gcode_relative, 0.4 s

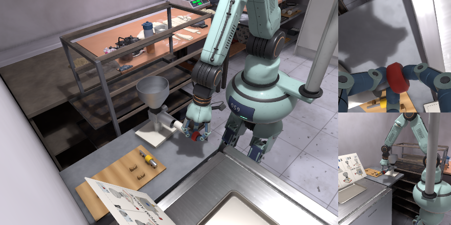R 433 52 112, 16 -3 -99, 75 66 10, 16, tips 0 -15 144, 16 10 146, -13 5 144. Base. Camera 850 489 743, -44 -62 -65, -78 62 -6

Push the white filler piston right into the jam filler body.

G91 G1 X2.3 Y-26.9 Z-1.6 A1.5 B0.0 C2.5 S21.1
